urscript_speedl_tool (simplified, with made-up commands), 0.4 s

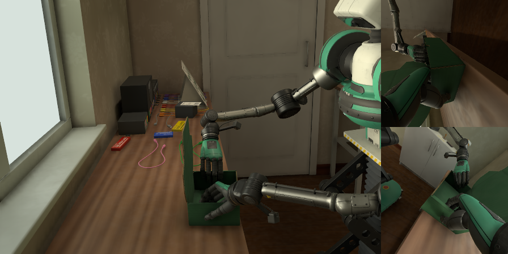R 67 570 1213, 1 99 -10, 1 -10 -99, 3, tips 15 47 123, 23 66 124, 4 65 123, -13 64 121, -30 65 109. L 26 576 984, -73 67 13, -17 1 -99, 4, tips 15 -34 124, 20 -53 126, 3 -53 125, -13 -52 121, -28 -51 109. Base. Camera 1371, -1 30 96, 100 5 0

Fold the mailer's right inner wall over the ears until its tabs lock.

right: speedl(in_tool([0.000, 0.000, 0.000, 0.30, 0.01, 0.02]), a=5)
right: rq_move(255)
right: set_thumb([-0.003, -0.001, 0.002])
right: set_index([0.000, 0.000, 0.000])
right: set_middle([0.000, -0.003, -0.002])
right: set_ring([0.000, 0.000, 0.000])
right: set_little([0.007, 0.004, 0.000])
left: speedl(in_tool([0.000, 0.000, 0.000, 0.00, 0.00, 0.00]), a=5)
left: rq_move(255)
left: set_thumb([0.000, 0.000, 0.000])
left: set_index([0.000, 0.000, 0.000])
left: set_middle([0.000, 0.000, 0.000])
left: set_ring([0.000, 0.000, 0.000])
left: set_little([0.000, 0.000, 0.000])
set_base([0.000, 0.000, 0.000])
